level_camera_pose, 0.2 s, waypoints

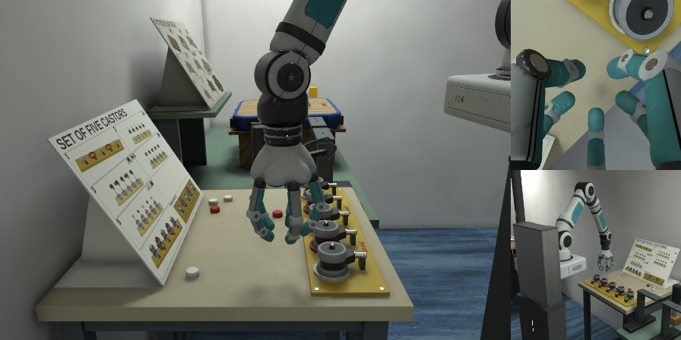R 38 306 619, 0 100 0, -37 0 -93, 44, tips 0 -29 146, 29 -10 146, 17 23 146, -18 25 146, -29 -9 146. Base. Camera 399, -1 31 95, 100 4 0
R510576405500600500463500407044t500500500i500500500m500500500r500500500l500500500 B500500500

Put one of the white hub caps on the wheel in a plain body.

R497578406500600500462500408038t500503500i497501500m499499500r502498500l503501500
